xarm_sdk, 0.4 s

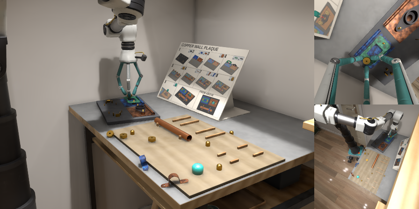R 617 90 48, 0 0 -100, -97 24 0, 30, tips 0 -21 200, 19 11 199, -19 11 199. Base. Camera -274 -927 406, 69 66 -29, 69 -73 -1
arm.set_servo_cartesian([616.8, 90.0, 48.4, 179.9, -0.1, -104.0])
arm.set_gripper_position(148)
arm.move_thumb(0.0, -21.3, 199.5)
arm.move_index(18.5, 10.6, 199.4)
arm.move_middle(-19.1, 11.2, 199.3)
base.move(0.0, 0.0, 0.0)

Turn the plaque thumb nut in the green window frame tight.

arm.set_servo_cartesian([616.9, 90.2, 44.9, 179.8, 0.1, -53.7])
arm.set_gripper_position(36)
arm.move_thumb(0.0, -13.6, 199.5)
arm.move_index(12.9, 7.7, 199.4)
arm.move_middle(-12.9, 8.0, 199.3)
base.move(-0.1, 0.1, 0.0)
